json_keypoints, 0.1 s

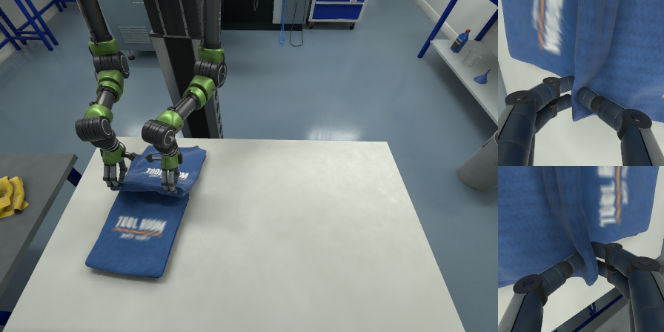R 560 -103 917, 52 0 -85, 85 0 52, 3, tips 0 -3 144, 12 16 147, -12 17 146. L 559 102 916, 51 0 -86, -86 0 -51, 1, tips 0 4 142, 12 -13 147, -12 -15 145. Base. Camera 974 423 1677, -58 -6 -81, -10 99 0
{"right": {"points": [497.5, -103.7, 1019.5, 550.1, -103.3, 911.0, 569.6, -103.3, 922.8], "thumb": [0.0, -3.4, 143.8], "index": [11.5, 15.6, 146.6], "middle": [-11.5, 17.4, 145.8]}, "left": {"points": [497.2, 101.0, 1019.0, 549.9, 101.5, 910.7, 567.6, 101.6, 921.3], "thumb": [0.0, 4.2, 142.4], "index": [11.5, -12.5, 146.6], "middle": [-11.5, -14.7, 145.2]}, "base": [0.0, 0.0, 0.000]}

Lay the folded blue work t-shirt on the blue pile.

{"right": {"points": [495.7, -103.7, 1020.4, 549.4, -103.4, 912.6, 566.7, -103.4, 923.1], "thumb": [0.0, 12.0, 135.4], "index": [11.5, -0.9, 140.0], "middle": [-11.5, 4.9, 141.5]}, "left": {"points": [495.4, 101.1, 1020.0, 548.5, 101.6, 911.9, 565.6, 101.6, 922.2], "thumb": [0.0, -7.8, 136.2], "index": [11.5, 2.6, 139.7], "middle": [-11.5, -4.1, 140.9]}, "base": [7.8, 0.1, 0.000]}
